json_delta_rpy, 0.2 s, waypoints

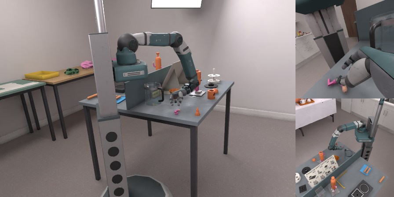R 353 66 51, -41 -74 -53, -88 48 0, 13, tips 15 27 125, 15 67 126, 6 43 74. Base. Camera -142 -1182 536, 23 92 -31, 96 -26 -7

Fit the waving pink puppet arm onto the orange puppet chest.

{"arm": {"position": {"x": -3.4, "y": -6.9, "z": -14.1}, "rotation": {"roll": 0.0, "pitch": 0.0, "yaw": -1.0}, "thumb": {"thumb_x": 0.2, "thumb_y": 0.0, "thumb_z": 0.0}, "index": {"index_x": -0.1, "index_y": 0.2, "index_z": 0.0}, "middle": {"middle_x": 0.0, "middle_y": 0.0, "middle_z": 0.1}}}
